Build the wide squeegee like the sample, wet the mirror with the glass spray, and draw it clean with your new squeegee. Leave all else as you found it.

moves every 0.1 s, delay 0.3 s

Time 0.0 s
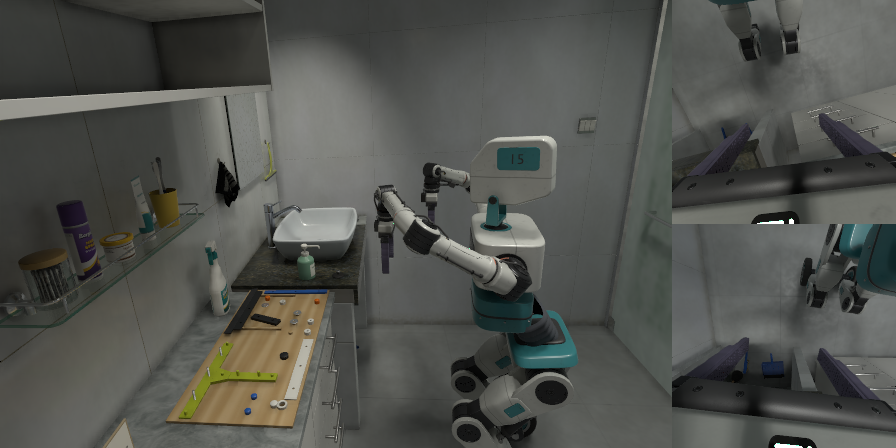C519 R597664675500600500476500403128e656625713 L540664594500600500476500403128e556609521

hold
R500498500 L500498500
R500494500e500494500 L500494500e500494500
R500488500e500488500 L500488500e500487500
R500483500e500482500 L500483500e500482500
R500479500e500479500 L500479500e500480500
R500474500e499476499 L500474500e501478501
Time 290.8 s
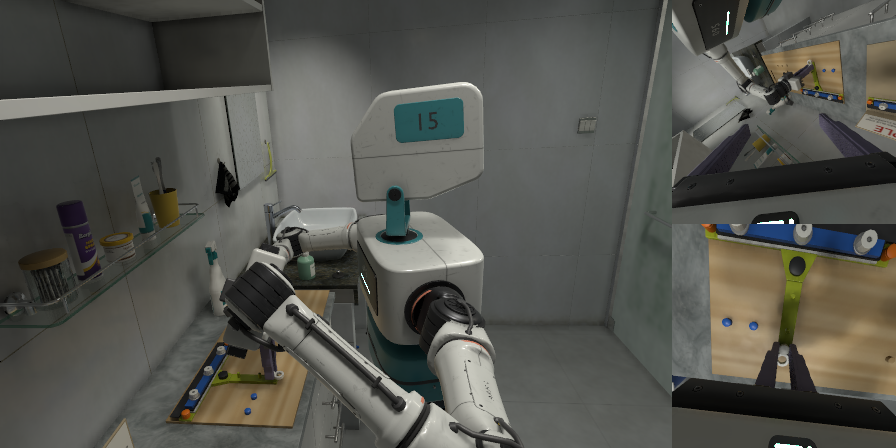C519 R447685477500600500513500599018e460619551 L460588407472548583468577445128e535597322

R500502500
R500504500
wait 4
R500503500
R499503500
hold
R500503501
hold
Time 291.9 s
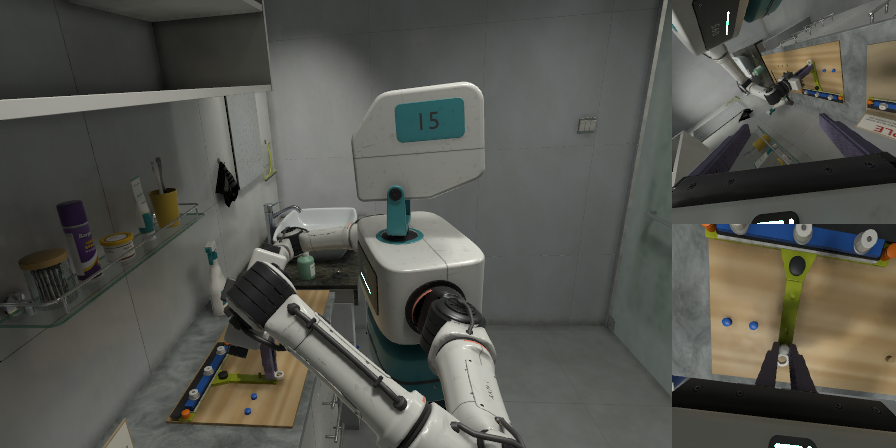C519 R447685477500600500513500599018e460619551 L460588407472548583468577445128e535597322

R501504501
hold
R501504500
R502503499
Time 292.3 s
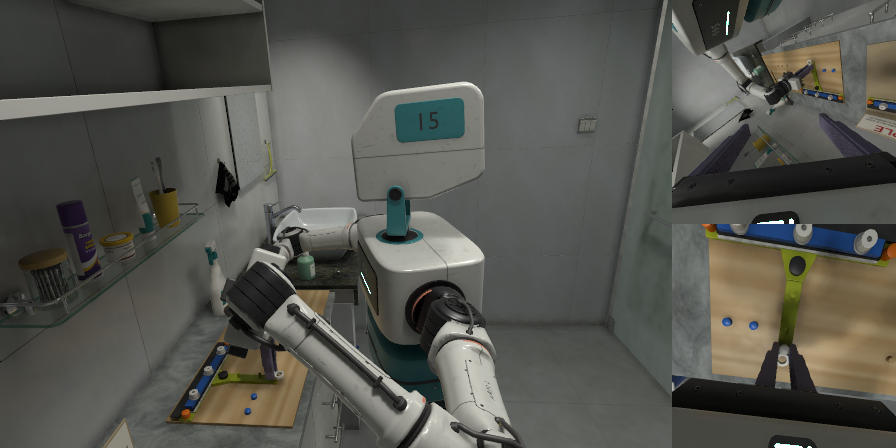C519 R447685477499600500513500599018e460619551 L460588407472548583468577445128e535597322

R501504499
hold
R500503499
R499503498
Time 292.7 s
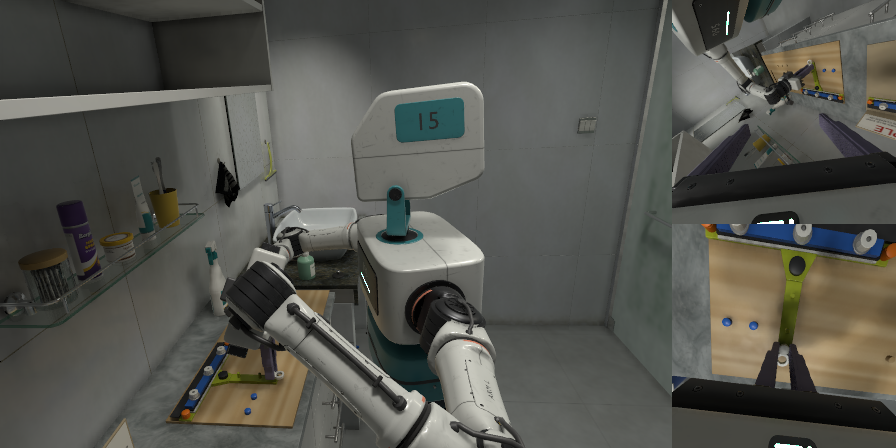C519 R447685477499600500513500599018e460620551 L460588407472548583468577445128e535597322

R499504499
R498503500
hold
R498503502
R498504503
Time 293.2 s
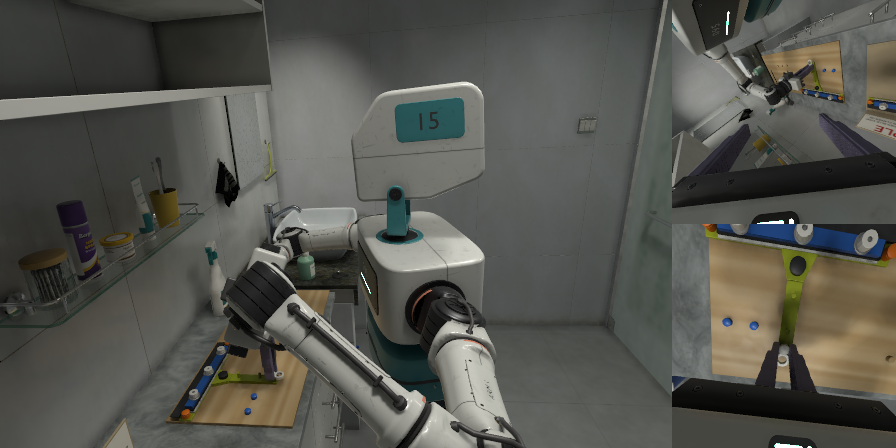C519 R447685477500600500513500599018e460620551 L460588407472548583468577445128e535597322

R499504503
R501504503
R501503504
R502504504
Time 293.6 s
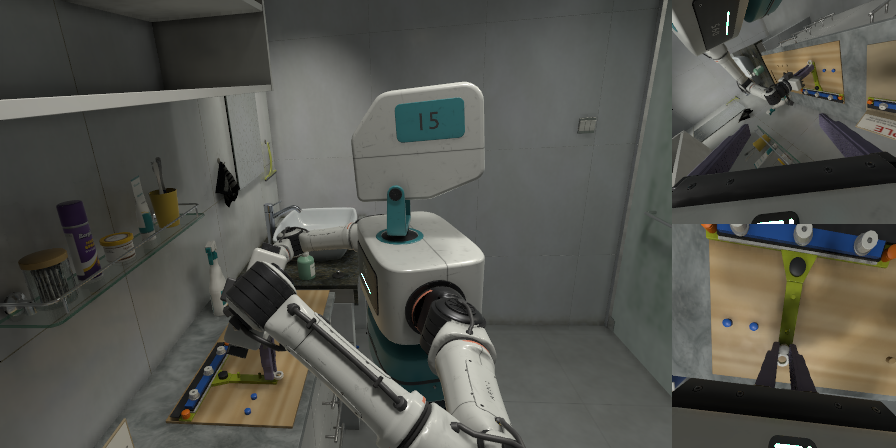C519 R447685477500600499513501599018e460620551 L460588407472548583468577445128e535597322

R503504503
R504504501
R504504500
R504504499
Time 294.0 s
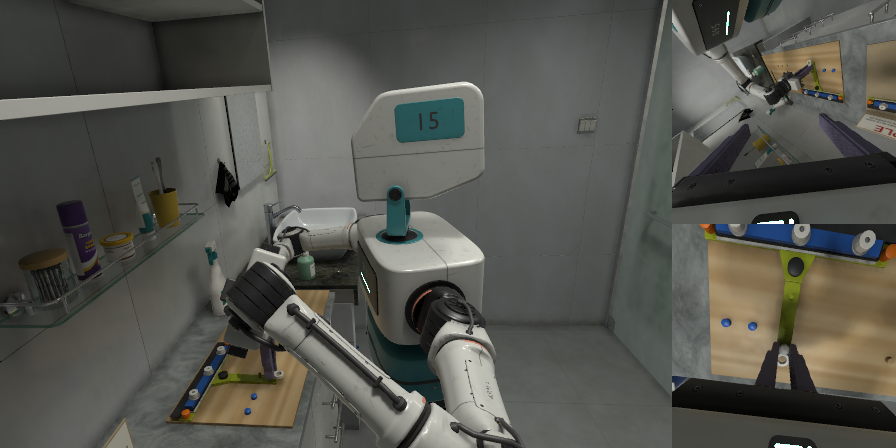C519 R447685477499600499513501599018e461620552 L460588407472548583468577445128e535597322

R504504498
R503504497
R501502500
R501503500
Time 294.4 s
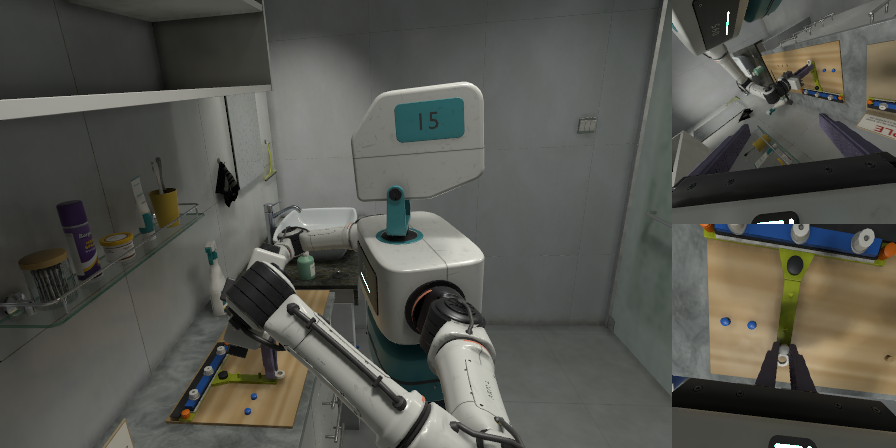C519 R448685478499600500513500599018e460620552 L460588407472548583468577445128e535597322

hold
R501503500
R500502500
R500502500
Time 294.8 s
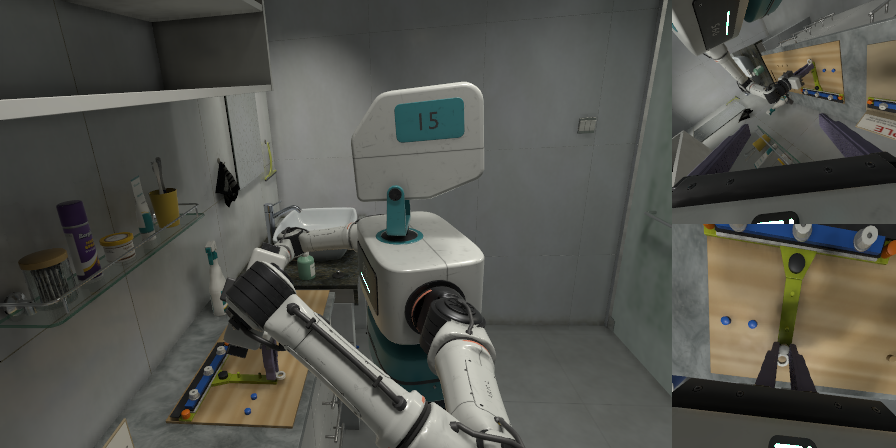C519 R448686477499600500513500599018e460620551 L460588407472548583468577445128e535597322

R500503501
R500504501
R500505501
R500505501501500500500
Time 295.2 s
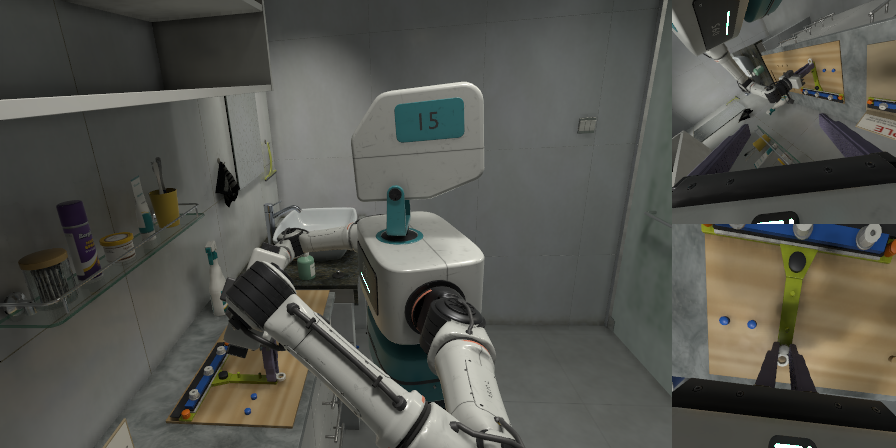C519 R448687477499600500513500599018e460620551 L460588407472548583468577445128e535597322

hold
hold
R500504501
hold
R500500500
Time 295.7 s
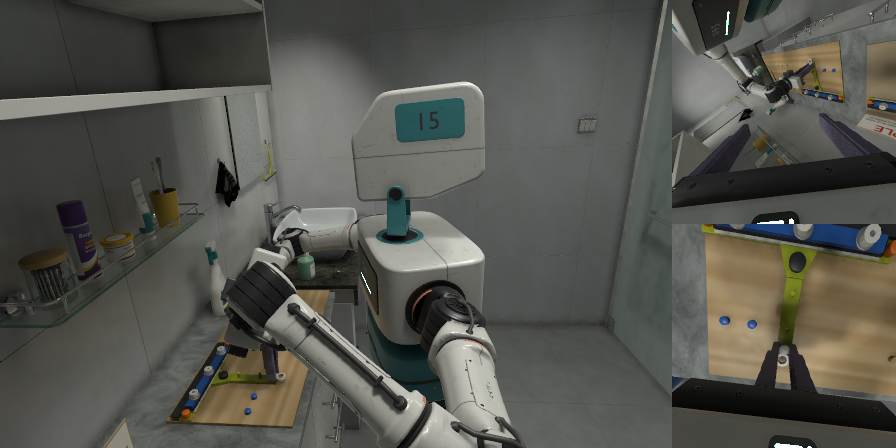C519 R448687477499600500512500599018e460620551 L460588407472548583468577445128e535596322

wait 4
R500504500
R500508500
R500511500
R500515500
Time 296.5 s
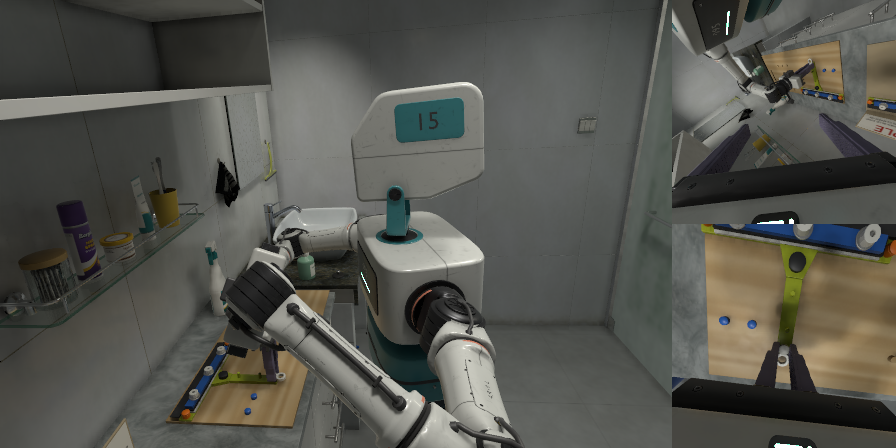C519 R448687477499600500513500599018e460620551 L460588407472548583468577445128e535597322

R500517500
R500519500
hold
hold
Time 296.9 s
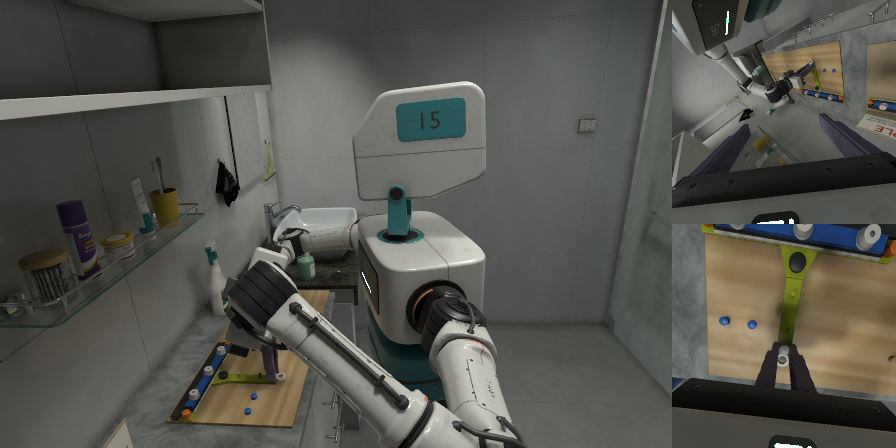C519 R448687477499600500513500599019e460621551 L461588407472548583468577445128e535596322

hold
R500511500
R500507500
R500504500
R500501500500500500510
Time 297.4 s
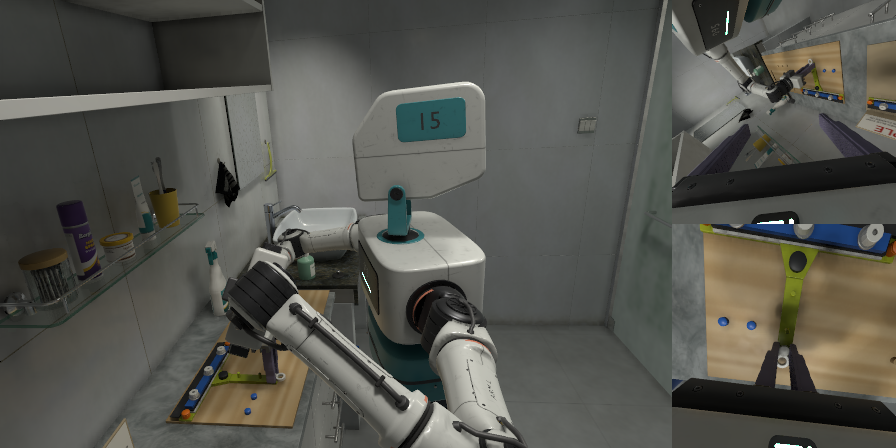C519 R448688477499600500513500599018e460621551 L461588407472548583468577445128e535597322

R500501500500500500509
hold
hold
hold
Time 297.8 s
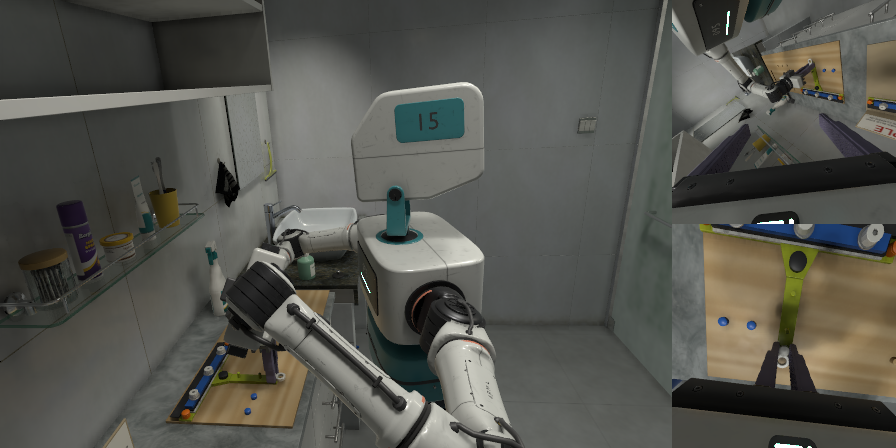C519 R448688477499600501512500599018e460621551 L460588407472548583468577445128e535597322

hold
hold
R499498500
R499495500
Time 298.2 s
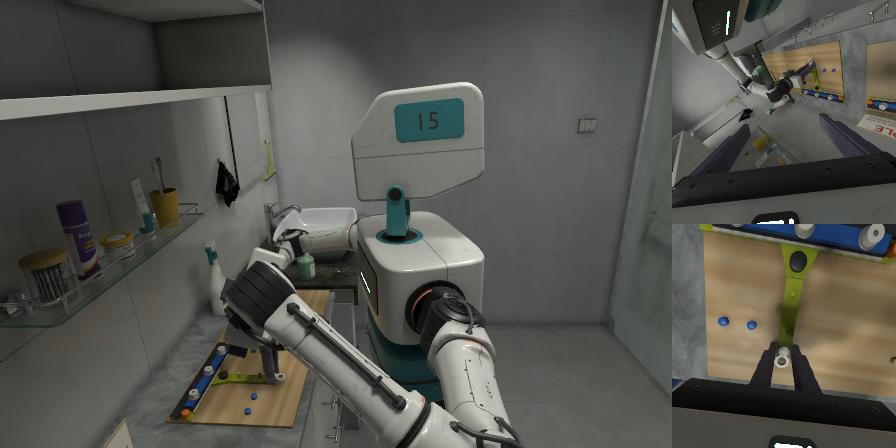C519 R448688477499600500512500599027e460621551 L460588407472548583468577445128e535596322

R499490500
R499487500
R498489500
R499493500
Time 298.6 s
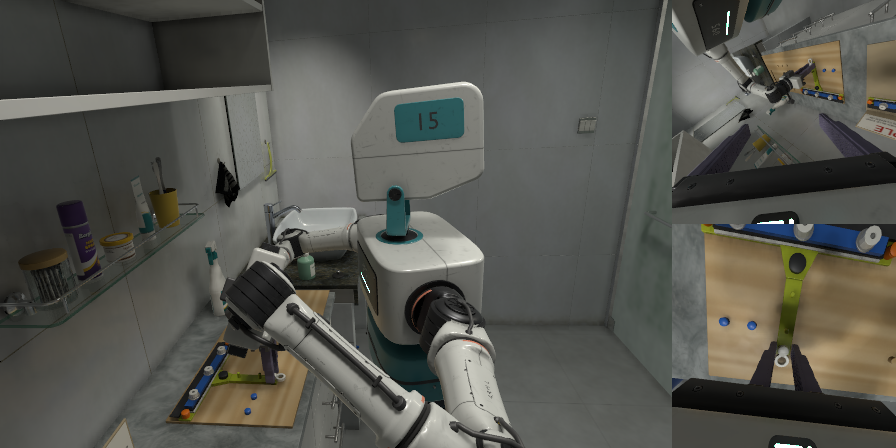C519 R448687477499600501513499599027e460621551 L460588407472548583468577445128e535597322

hold
R500499500
R500500500500500500473
hold
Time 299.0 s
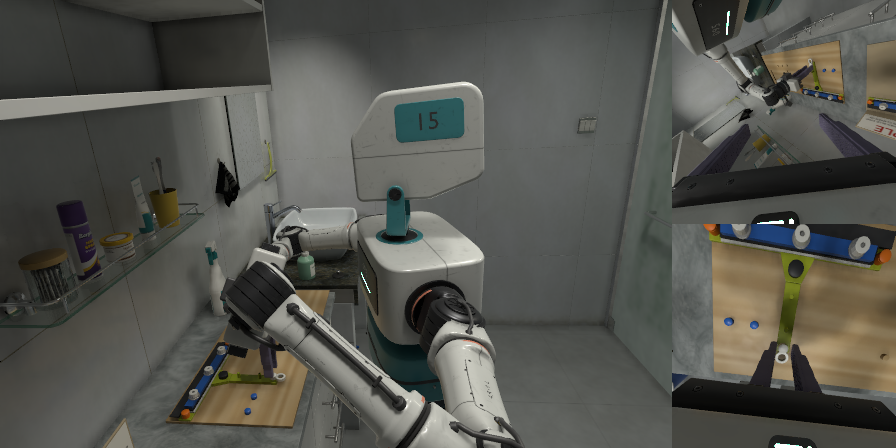C519 R447683477499600501513500599027e460619551 L460588407472548583468577445128e535597322

hold
hold
hold
hold
hold
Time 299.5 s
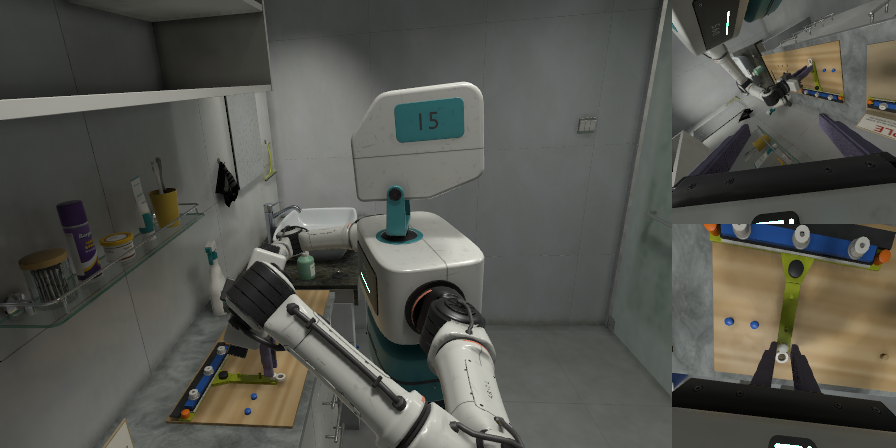C519 R447682477499600501512500599014e460619551 L460588407472548583468577445128e535597322

R500504500
R500509500
R500511500
R500511500
R500513500
